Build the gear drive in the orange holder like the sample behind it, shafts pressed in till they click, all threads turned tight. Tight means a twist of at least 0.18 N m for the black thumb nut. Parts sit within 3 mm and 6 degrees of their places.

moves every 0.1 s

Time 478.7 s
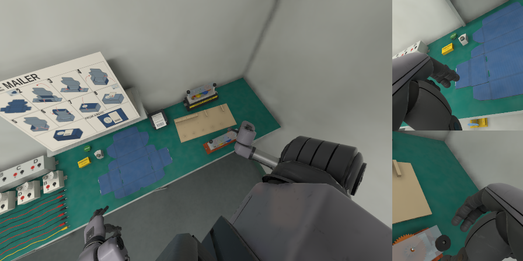C569 R570694324500600500552500586047t515516624i523578625m505578625r489540566l473538560e618631248 L402682208500600500574500433096t515512623i526395624m505394625r484394622l460398603e478644135

R492489488499482500500t500488500i501511500m500511500
R491489488500481500500t500489500i501511500m500511500
R490489487500481500500t500488500i501511500m500511500
R490490486500481501500t500489500i501508501m500511500
R490490486500481501500t500489499i501509500m500511500
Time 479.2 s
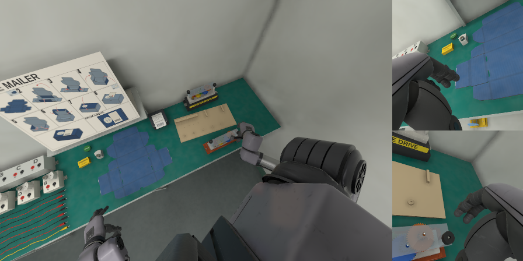C569 R566689317500600500521500598083t514498624i525596625m505596625r489540566l473538560e623624242 L402682208500600500574500433096t515512623i526395624m505394625r484394622l460398603e478644135

R491489487500481500500t501490499i501510499m500511500
R491489488500482500500m500507500
R491490488500483501500
R493492490500486501500t500499500
R496495493499490500500
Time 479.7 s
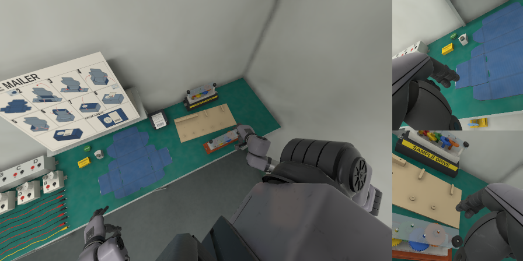C569 R561683311500600500490500600096t515488623i526606624m505606625r489540566l473538560e629617239 L402682208500600500574500433096t515512623i526395624m505394625r484394622l460398603e478644135

R497497497
hold
hold
hold
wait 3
R501501500
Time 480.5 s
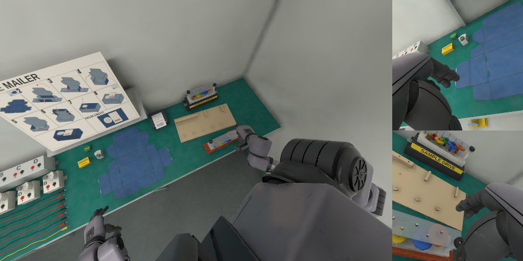C569 R561683310500600500486500599096t515488623i526606624m505606625r489540566l473538560e629616239 L402682208500600500574500433096t515512623i526395624m505394625r484394622l460398603e478644135

hold
hold
hold
hold
hold
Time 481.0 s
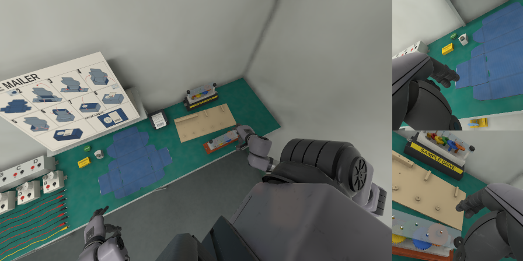C569 R561683310500600500486500599096t515488623i526606624m505606625r489540566l473538560e630616240 L402682208500600500574500433096t515512623i526395624m505394625r484394622l460398603e478644135

hold
hold
hold
hold
hold
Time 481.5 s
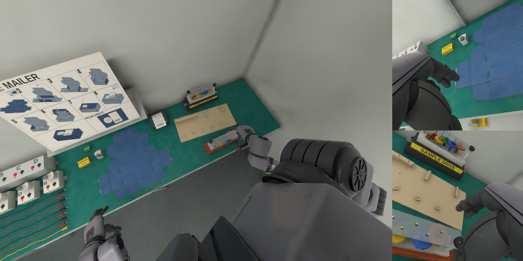C569 R561683310500600500486500599096t515488623i526606624m505606625r489540566l473538560e630616240 L402682208500600500574500433096t515512623i526395624m505394625r484394622l460398603e478644135

done
